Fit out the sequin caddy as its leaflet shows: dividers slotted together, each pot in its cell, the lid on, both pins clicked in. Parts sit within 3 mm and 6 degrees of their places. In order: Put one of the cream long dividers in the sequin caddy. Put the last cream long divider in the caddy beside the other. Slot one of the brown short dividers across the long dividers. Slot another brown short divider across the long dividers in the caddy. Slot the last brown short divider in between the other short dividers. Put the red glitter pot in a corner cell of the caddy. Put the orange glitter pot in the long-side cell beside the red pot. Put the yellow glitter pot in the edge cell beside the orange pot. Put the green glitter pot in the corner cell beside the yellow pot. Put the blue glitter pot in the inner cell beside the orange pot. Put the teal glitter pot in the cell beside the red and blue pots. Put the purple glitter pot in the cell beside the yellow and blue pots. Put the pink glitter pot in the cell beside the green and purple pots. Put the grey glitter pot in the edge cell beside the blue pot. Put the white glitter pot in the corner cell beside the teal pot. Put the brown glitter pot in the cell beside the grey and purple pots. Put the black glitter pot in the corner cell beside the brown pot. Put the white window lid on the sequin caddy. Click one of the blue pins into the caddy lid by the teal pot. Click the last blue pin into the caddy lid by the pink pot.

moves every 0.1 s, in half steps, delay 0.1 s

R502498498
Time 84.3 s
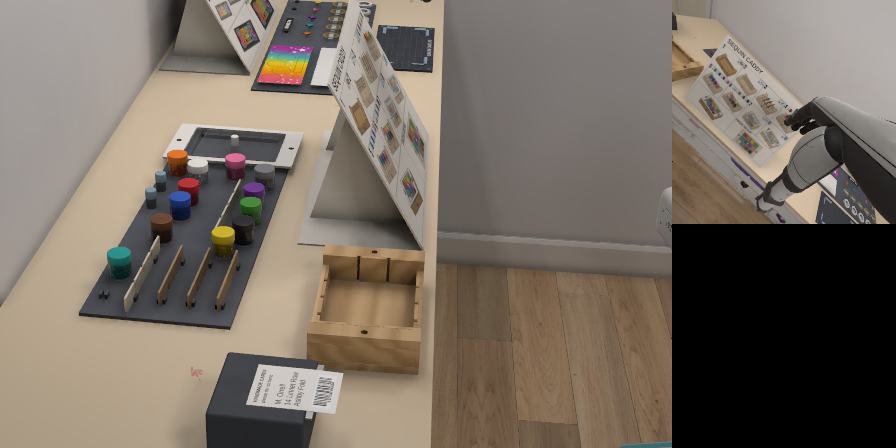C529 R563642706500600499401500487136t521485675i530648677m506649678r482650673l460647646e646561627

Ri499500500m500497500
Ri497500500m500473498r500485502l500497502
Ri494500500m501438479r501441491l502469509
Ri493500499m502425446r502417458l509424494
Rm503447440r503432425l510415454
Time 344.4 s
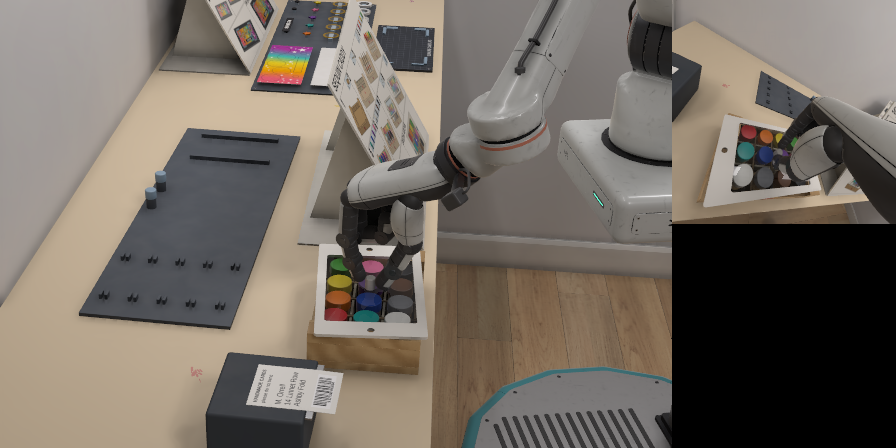C529 R519696567492599506411490545004t522549676i523586679m509564589r485561580l469560572e605570618

Rt500481500i499510500m500499511r500498508l501497508
Rt499484500i499505500m500501507r500499506l501499505
Rt499489500m500500504
Rt499493501m500500503r500500503l500500502
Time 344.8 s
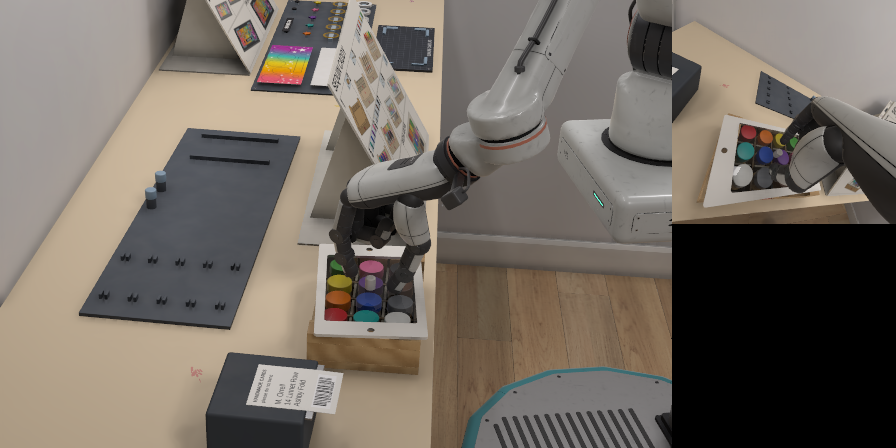C529 R519696567492600506411490545027t521532675i522598678m509562599r486557589l469556580e605570618

Rt500496501r500500503l500500502
R502500504t500498501m499500503r500500503l500500502
R502494504t500499501m499500503r500500503l501500502
R502484502t500501501m500500503l501500502
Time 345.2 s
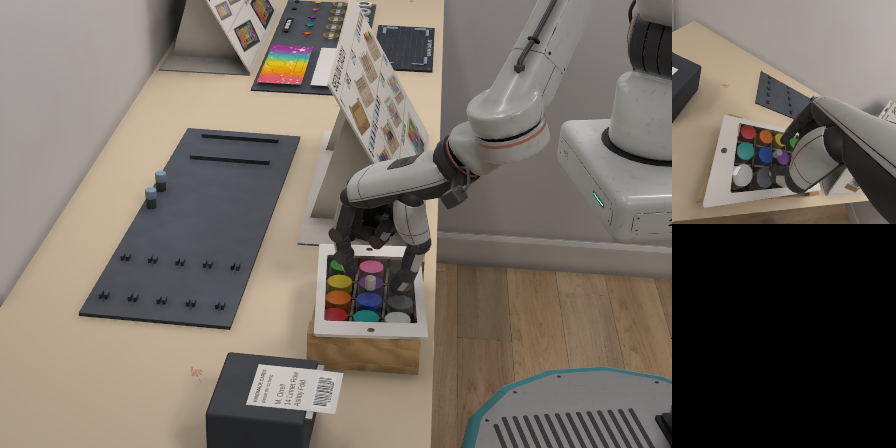C529 R519696568492600506411490545029t522529676i522598678m509562602r486557592l469556582e605570618

R500468502t500504500
R496452506t500506500l500499501
R483452519500502500500
R463468535500504500500
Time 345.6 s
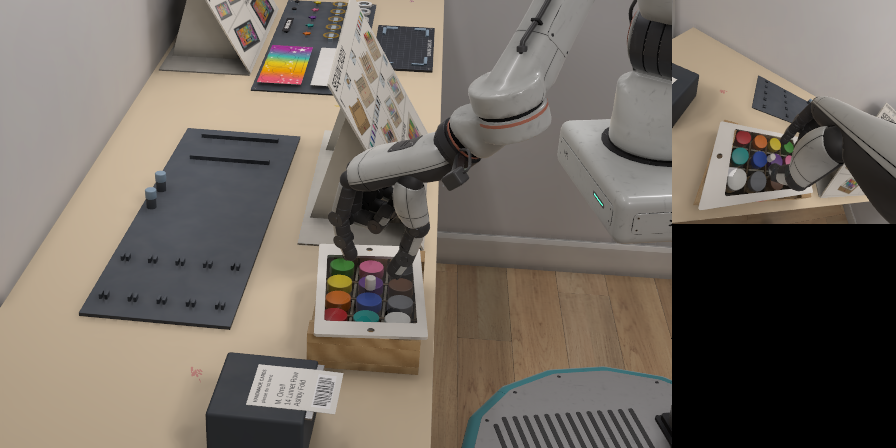C529 R518688568492599506411490545025t522533677i522598678m509562605r486557594l469555584e607568621

R442486552500506498500
R428500565500508498500
R423508573498508500500
R423510573498508502500
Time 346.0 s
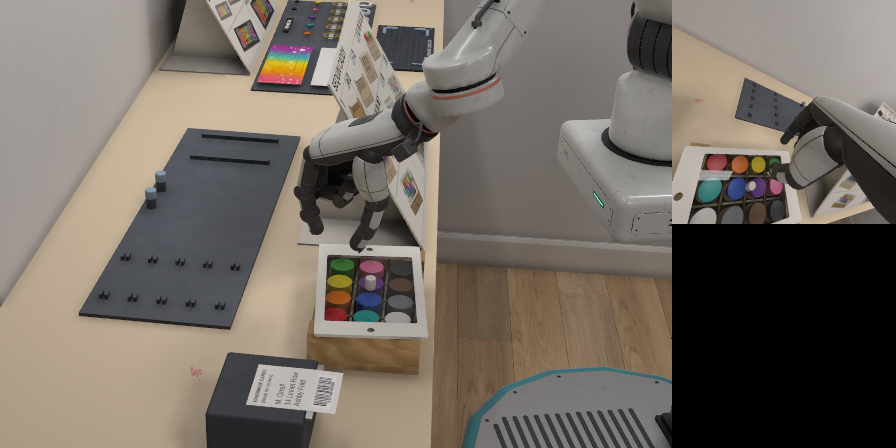C529 R505687580494600506413492549024t522535677i522598678m509562605r486557594l469555584e603567625

R421508573498510502500
R421508573500510500500
R423508573500508502500
R423508573500508502500
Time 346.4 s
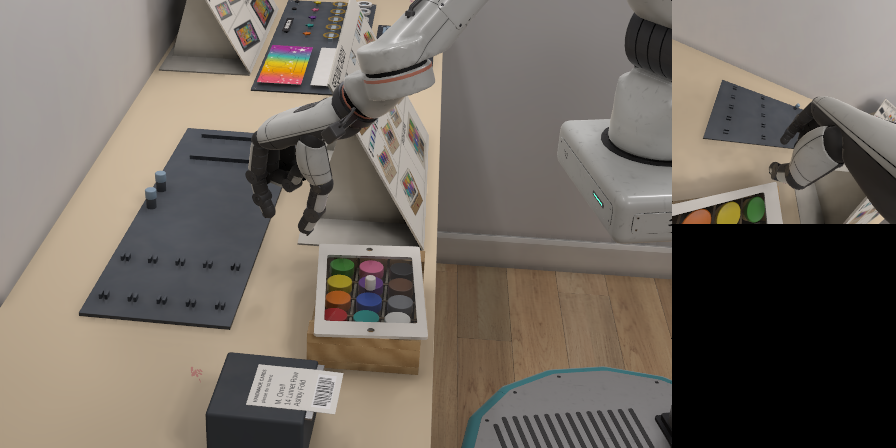C529 R488689595495600505417493555024t522535677i522598678m509562605r486557594l469555584e594570628

R421508575498510502500
R421508573498510502500
R421508573500508502500
R421508573500508502500
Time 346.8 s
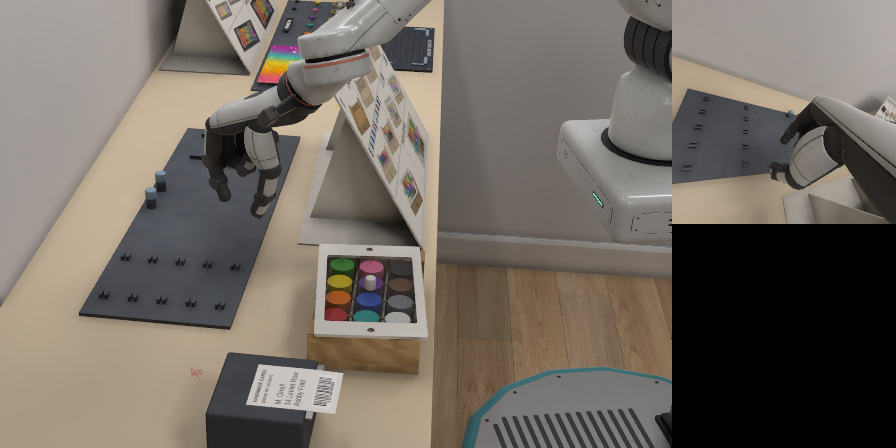C529 R471691611496600504421494561024t522535677i522598678m509562605r486557594l469555584e584575631

R421508575498510502500
R423508573498510502500
R421508573500510502500
R421508571500508504500
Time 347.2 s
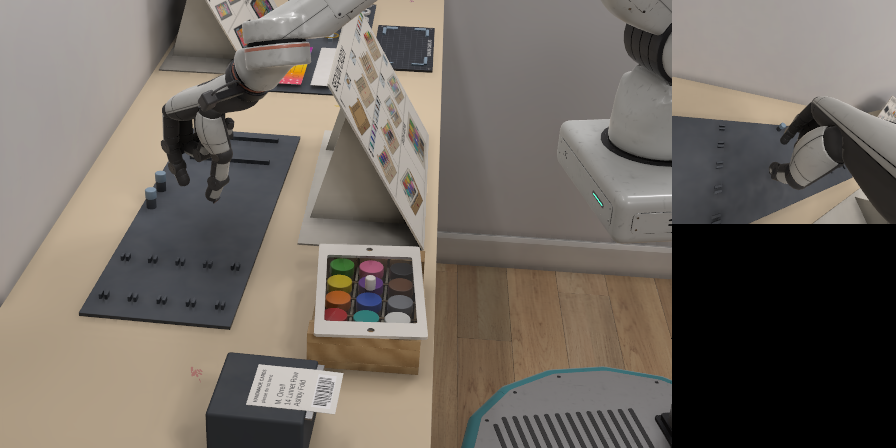C529 R453694627498600504425496566024t522535677i522598678m509562605r486557594l469555584e573584636

R425508569500508504500
R432508565500508502500
R448508548500506502500
R469506527500504504500
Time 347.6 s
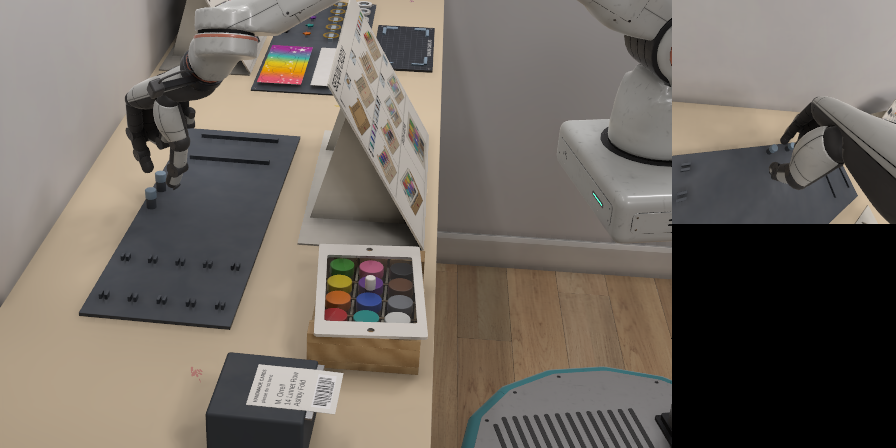C529 R438696641498600503429497570024t522535677i522598678m509562605r486557594l469555585e562596640

R486504511
R494500504
R498500504
hold
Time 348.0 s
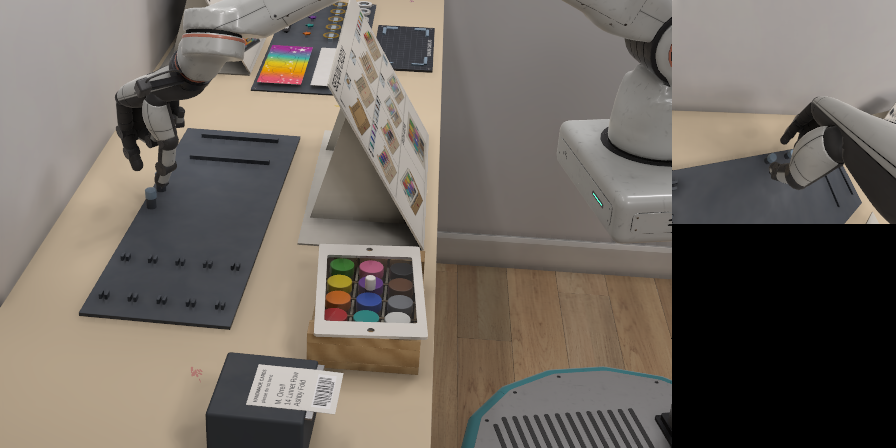C529 R434697644497600503430496571024t522535677i522598678m509562605r486557594l469555584e559600642

hold
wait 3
R502496500
R502498498
hold
